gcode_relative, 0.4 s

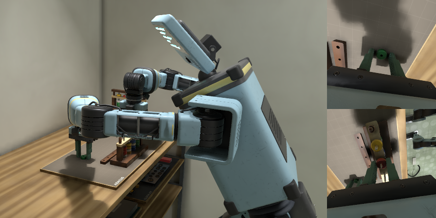R 441 -22 130, 0 0 -100, -100 1 0, 24. L 604 105 27, 1 0 -100, 100 -1 1, 38. Base. Camera -96 1140 573, 32 -91 -26, -94 -34 5

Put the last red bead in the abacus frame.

T1 G91 G1 X0.0 Y-0.1 Z-6.6 A0.0 B0.0 C0.0 S0.0
